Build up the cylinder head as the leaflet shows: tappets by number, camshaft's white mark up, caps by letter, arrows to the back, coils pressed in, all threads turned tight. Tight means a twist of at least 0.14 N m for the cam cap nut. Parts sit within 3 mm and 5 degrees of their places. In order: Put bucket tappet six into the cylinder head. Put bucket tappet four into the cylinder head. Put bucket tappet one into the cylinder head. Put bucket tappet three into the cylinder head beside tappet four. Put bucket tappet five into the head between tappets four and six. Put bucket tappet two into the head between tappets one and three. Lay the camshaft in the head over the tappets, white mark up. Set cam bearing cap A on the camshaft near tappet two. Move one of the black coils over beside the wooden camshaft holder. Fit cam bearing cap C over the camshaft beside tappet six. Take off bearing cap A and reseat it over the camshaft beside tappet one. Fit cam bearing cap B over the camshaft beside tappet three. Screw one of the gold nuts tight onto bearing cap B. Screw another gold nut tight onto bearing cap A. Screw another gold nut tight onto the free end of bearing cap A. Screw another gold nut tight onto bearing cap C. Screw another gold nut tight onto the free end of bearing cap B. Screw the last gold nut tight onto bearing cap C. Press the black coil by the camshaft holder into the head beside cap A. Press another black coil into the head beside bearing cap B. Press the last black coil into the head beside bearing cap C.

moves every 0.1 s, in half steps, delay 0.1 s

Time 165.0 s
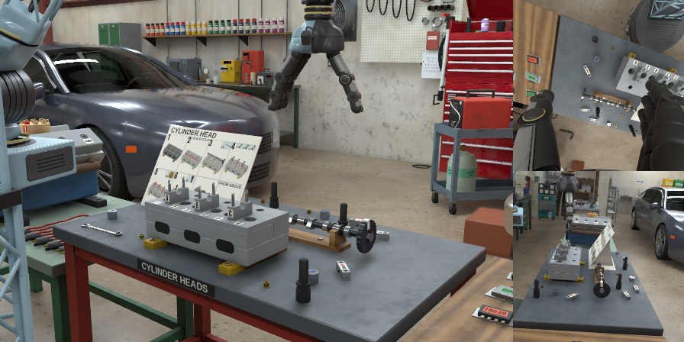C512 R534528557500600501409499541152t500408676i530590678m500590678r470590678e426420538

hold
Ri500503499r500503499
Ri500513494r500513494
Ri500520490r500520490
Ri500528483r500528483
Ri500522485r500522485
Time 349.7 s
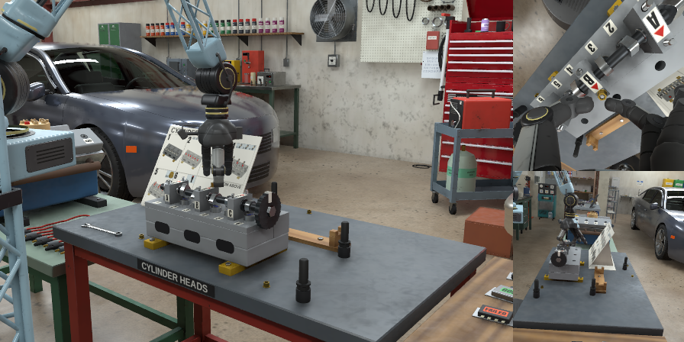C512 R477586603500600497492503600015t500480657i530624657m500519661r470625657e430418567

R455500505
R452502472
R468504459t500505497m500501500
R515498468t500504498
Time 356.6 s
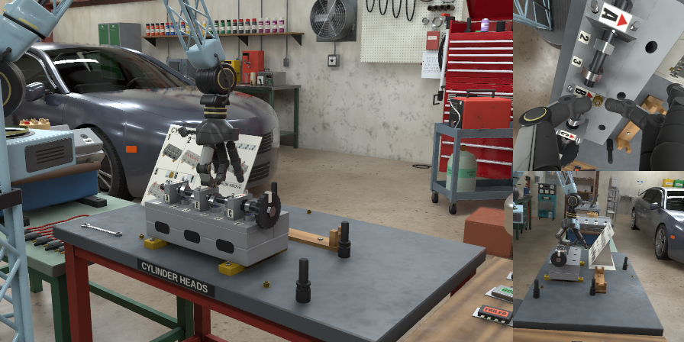C512 R473587604497600491533510594020t500477658i530617663m500520660r470616664e426418576

hold
Ri500502498r500503497
R497496503t500498500m500502500
R491478510500496500500r500501499
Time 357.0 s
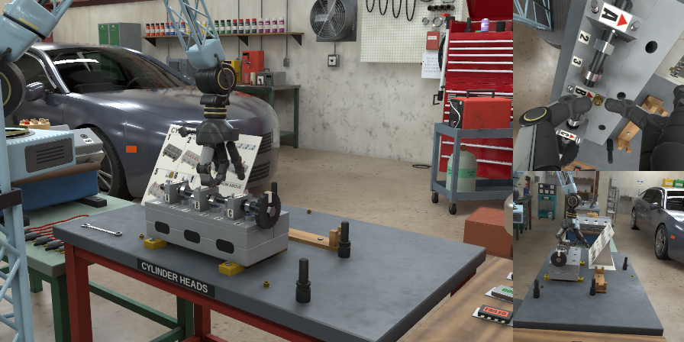C512 R473587604497600491533510594019t500477658i530624657m500520660r470624658e426418576

R479462523500488500500i500501500m500502500
R456468552503476501500
R435484580503464503500m500501500
R428492594503458503500
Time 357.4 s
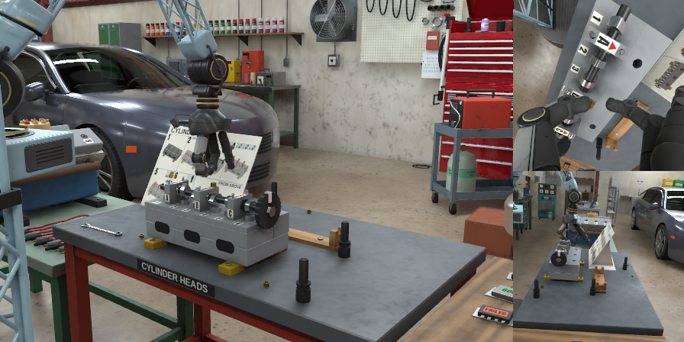C512 R466581612498600492521508597023t500475658i530625656m500522660r470625657e421414576

R424496595505456502500e486498525
R424508594505456502500
R427522592505458502500
R429538591505458502500
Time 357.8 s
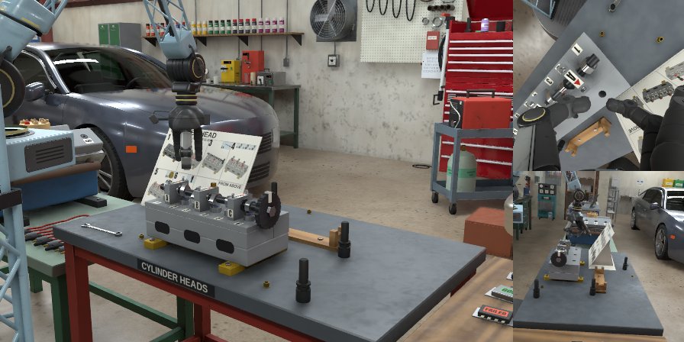C512 R450581632499600494488506599024t500475658i530625657m500523660r470625657e417414583

R433550585505460502500
R437566579504464500500
R442576575504466500500
R443580573504468500500
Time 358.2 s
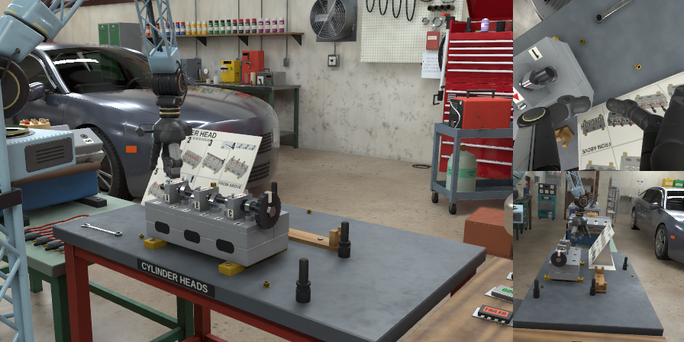C512 R436594651499600496460503592024t500475658i530625657m500523660r470625657e419421598

R446580569504468500500
R445580567504468500500
R448574564504472498500
R459560549504478498500
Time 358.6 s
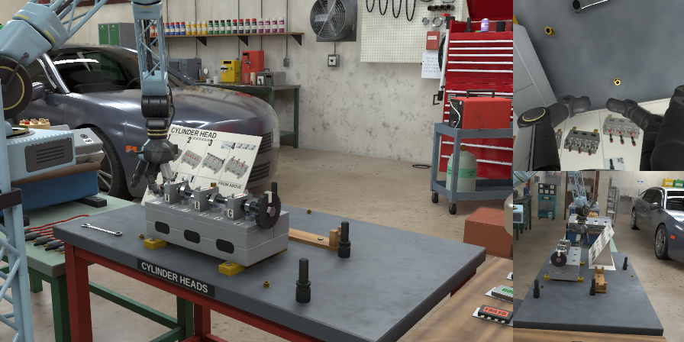C512 R424611666499600498439501579024t500475658i530625657m500523660r470625657e421434618

R471542535504484498500
R487526516504492498500
R496516506502496499500
R500510500
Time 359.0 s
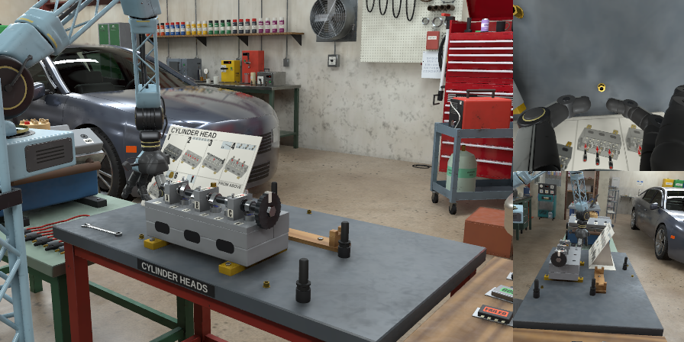C512 R419620672500600500432501573024t500475658i530625657m500523660r470625657e417442629

R502508499
hold
R500502500
hold
